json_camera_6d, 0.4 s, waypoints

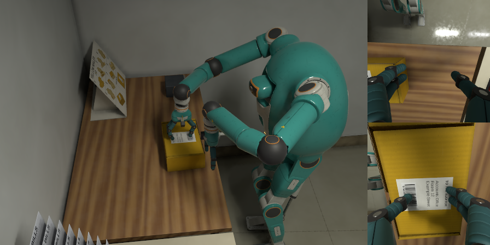R -11 57 1762, -1 80 60, -99 8 -12, 69, tips 0 -42 145, 12 42 146, -12 48 147. L 111 139 1546, 3 78 62, 8 62 -78, 90, tips 0 54 146, 12 -53 146, -12 -53 147. Base. Camera 1238, -3 -78 -62
{"right": {"position": [-0.011, 0.057, 1.762], "rotation": [0.139, 0.600, -0.788, -0.990, 0.078, -0.115], "gripper": 0.069, "thumb": [0.000, -0.042, 0.145], "index": [0.012, 0.042, 0.146], "middle": [-0.012, 0.048, 0.147]}, "left": {"position": [0.111, 0.139, 1.546], "rotation": [0.996, -0.072, 0.045, 0.080, 0.617, -0.783], "gripper": 0.090, "thumb": [0.000, 0.054, 0.146], "index": [0.012, -0.053, 0.146], "middle": [-0.012, -0.053, 0.147]}, "base": [0.000, 0.000, 0.000]}

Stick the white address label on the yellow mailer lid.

{"right": {"position": [-0.011, 0.060, 1.766], "rotation": [0.139, 0.599, -0.788, -0.990, 0.078, -0.116], "gripper": 0.061, "thumb": [0.000, -0.043, 0.146], "index": [0.012, 0.042, 0.147], "middle": [-0.012, 0.042, 0.147]}, "left": {"position": [0.111, 0.140, 1.546], "rotation": [0.996, -0.073, 0.044, 0.080, 0.617, -0.783], "gripper": 0.090, "thumb": [0.000, 0.054, 0.146], "index": [0.012, -0.053, 0.147], "middle": [-0.012, -0.053, 0.147]}, "base": [0.000, 0.000, 0.000]}
